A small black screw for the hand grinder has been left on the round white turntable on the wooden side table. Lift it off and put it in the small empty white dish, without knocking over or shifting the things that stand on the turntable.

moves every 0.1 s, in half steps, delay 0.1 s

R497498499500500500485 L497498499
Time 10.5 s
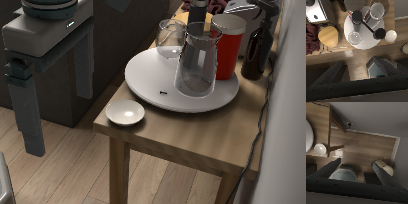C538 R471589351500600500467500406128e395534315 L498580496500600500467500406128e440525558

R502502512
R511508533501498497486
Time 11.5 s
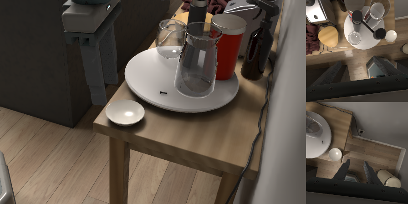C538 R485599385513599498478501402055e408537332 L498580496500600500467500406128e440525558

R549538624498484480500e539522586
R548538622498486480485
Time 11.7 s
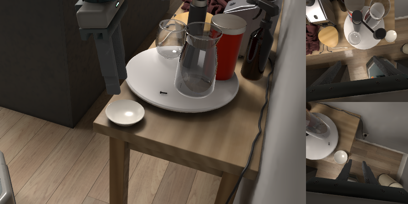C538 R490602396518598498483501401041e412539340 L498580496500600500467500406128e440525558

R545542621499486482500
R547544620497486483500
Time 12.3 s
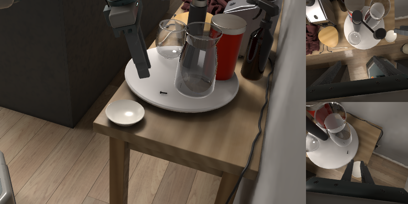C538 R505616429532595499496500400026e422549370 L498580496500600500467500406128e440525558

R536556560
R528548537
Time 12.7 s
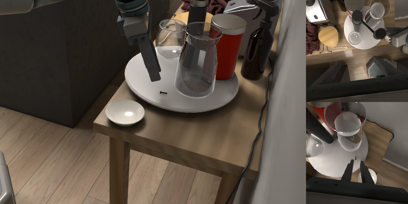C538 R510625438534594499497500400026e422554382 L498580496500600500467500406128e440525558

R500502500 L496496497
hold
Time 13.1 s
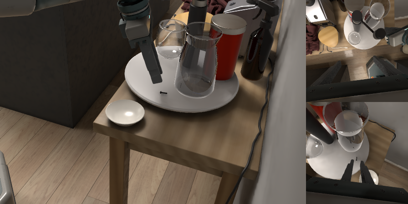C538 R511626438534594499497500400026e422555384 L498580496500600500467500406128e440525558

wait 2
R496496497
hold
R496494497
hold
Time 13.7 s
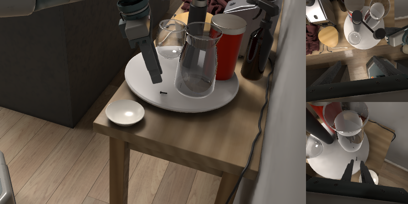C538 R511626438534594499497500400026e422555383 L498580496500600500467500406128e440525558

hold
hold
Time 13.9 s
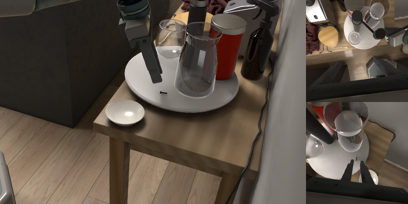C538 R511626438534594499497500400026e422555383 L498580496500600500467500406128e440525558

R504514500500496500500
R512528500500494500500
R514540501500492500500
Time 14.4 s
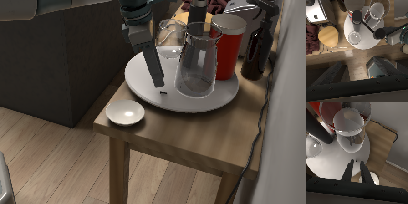C538 R513630438534594500500500400026e422558386 L498580496500600500467500406128e440525558

R509530500
R506524499
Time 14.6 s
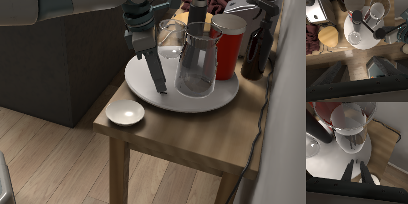C538 R514634438534594501502500400026e422561389 L498580496500600500467500406128e440525558

R503516498
R502508499
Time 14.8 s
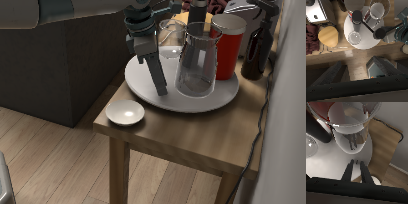C538 R515636438534594501502500400026e422562390 L498580496500600500467500406128e440525558

hold
hold
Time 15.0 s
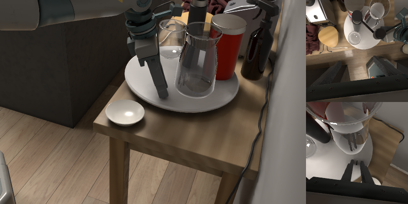C538 R516637438534594501502500400026e422563391 L498580496500600500467500406128e440525558

hold
R495496498500500500474
hold
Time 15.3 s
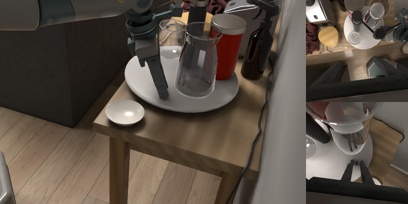C538 R516637438534594501502500400026e422563391 L498580496500600500467500406128e440525558

hold
hold
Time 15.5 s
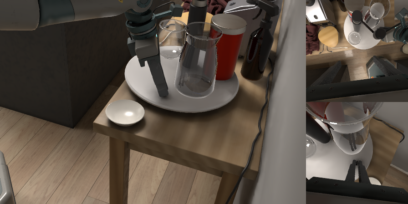C538 R516637438534594501502500400006e422563391 L498580496500600500467500406128e440525558

hold
R492488498
R486478496
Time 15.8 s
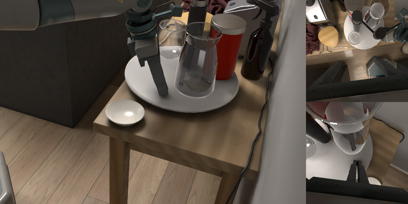C538 R516637438534594501502500400006e422563391 L498580496500600500467500406128e440525558

R477464492
R470458487e501472453
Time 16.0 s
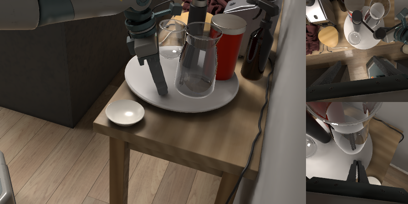C538 R515636438534594501502500400006e422562390 L498580496500600500467500406128e440525558

R467462482e502472451
R466470480
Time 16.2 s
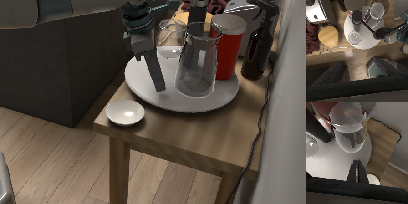C538 R513633438534594501502500400006e422560385 L498580496500600500467500406128e440525558

R476484486
R486490492
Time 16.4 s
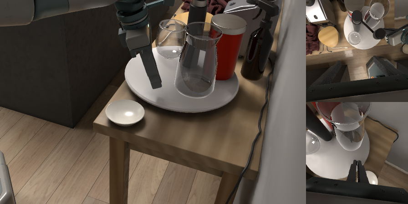C538 R510630436534594501502500400006e422557380 L498580496500600500467500406128e440525558

hold
hold
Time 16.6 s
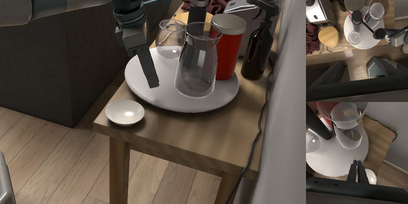C538 R509629435534594501502500400006e422557378 L498580496500600500467500406128e440525558

hold
R480496484
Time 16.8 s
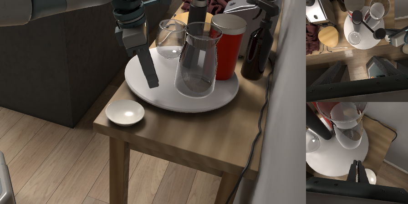C538 R509629435534594501502500400006e422557378 L498580496500600500467500406128e440525558

R459496468
R437504446
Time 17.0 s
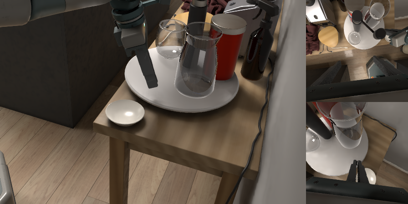C538 R507629434534594501502500400006e422557377 L498580496500600500467500406128e440525558

R425516436502500499500
R429534439e479516406
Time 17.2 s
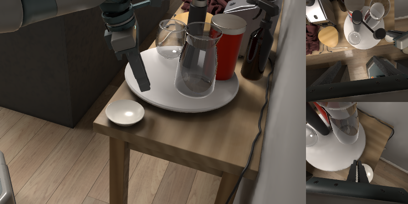C538 R502629429535594501502500400006e421556369 L498580496500600500467500406128e440525558

R441548453e483520434
R460554470
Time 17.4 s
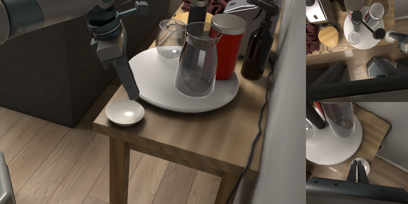C538 R495634423535594501502500400006e418558356 L498580496500600500467500406128e440525558

R474554482
R488542491
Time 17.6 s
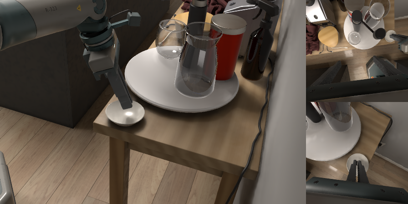C538 R493638422535594501502500400006e418559355 L498580496500600500467500406128e440525558

R493530495
R496516497
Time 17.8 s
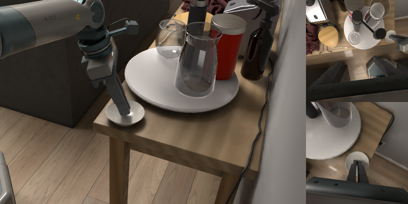C538 R492642421535594501502500400006e417562354 L498580496500600500467500406128e440525558

hold
hold
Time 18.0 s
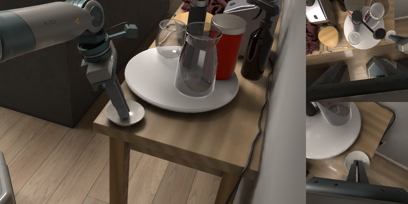C538 R492643421534594501502500400006e417563354 L498580496500600500467500406128e440525558

R497498499
hold
R497498499500500500512
hold
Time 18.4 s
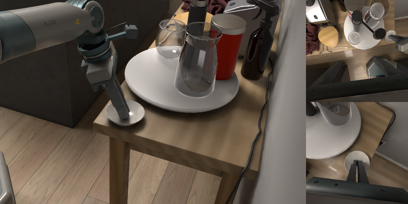C538 R492643421535594501502500400006e417563354 L498580496500600500467500406128e440525558

hold
hold
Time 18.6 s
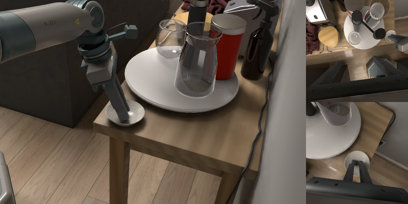C538 R492643421534594501502500400018e417563354 L498580496500600500467500406128e440525558

R497494499
R497482499
R496462500500500500507
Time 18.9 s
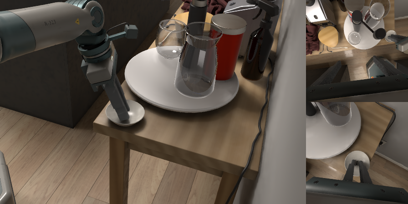C538 R492643421534594501502500400018e417563354 L498580496500600500467500406128e440525558

R489438501
R481420504500500500517
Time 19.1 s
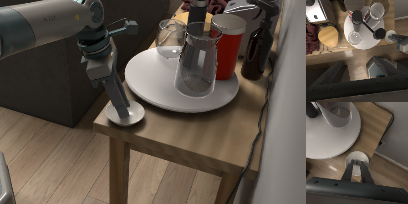C538 R492640421534594501502500400025e417562353 L498580496500600500467500406128e440525558

R470408508e499444489
R460408511500500500517e499440489 Le504496495
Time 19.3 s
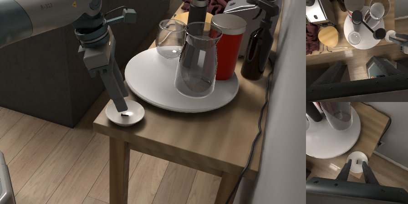C538 R490633421535594501502500400043e417558352 L498580496500600500467500406128e440525558

R455418514
R457440513
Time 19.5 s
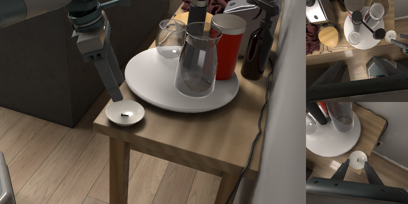C538 R487624423535594501502500400060e417552351 L498580496500600500467500406128e440524558

R473460508
hold
